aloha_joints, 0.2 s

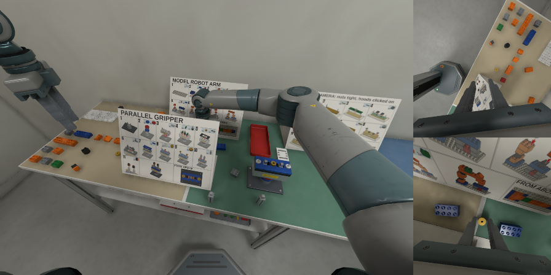R joints 86 8 -102 72 -90 77 68, 670 19 28, -1 -1 -100, -7 -100 1, 32. L joints 116 70 -96 110 -75 104 -24, 501 440 306, 0 0 -100, 91 42 0, 37. Torso joints 729. Base. Head 0 46. Camera 137 3 613, 69 0 -72, 0 -100 0
[2.026, 1.218, -1.676, 1.922, -1.311, 1.813, -0.410, 0.29, 1.503, 0.132, -1.783, 1.255, -1.566, 1.345, 1.194, 0.25, 0.729, 0.000, 0.000, 0.000, 0.000, 0.801]

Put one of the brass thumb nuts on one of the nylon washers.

[2.026, 1.219, -1.676, 1.922, -1.311, 1.813, -0.410, 0.29, 1.494, 0.131, -1.787, 1.252, -1.575, 1.336, 1.196, 0.25, 0.729, 0.000, 0.000, 0.001, -0.001, 0.801]
